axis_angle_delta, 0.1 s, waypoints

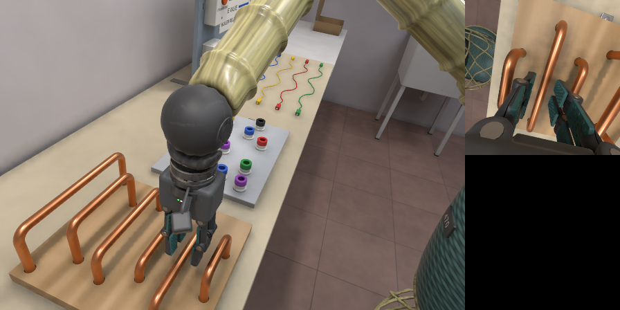R 581 224 58, 1 0 -100, 100 8 1, 33. Camera 415 516 479, 29 -76 -58, -89 -43 12

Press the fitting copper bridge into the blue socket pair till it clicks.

position: 0.1 0.0 -1.7; rotation: 0.05 -0.10 0.99 0.8; gripper: 3.2
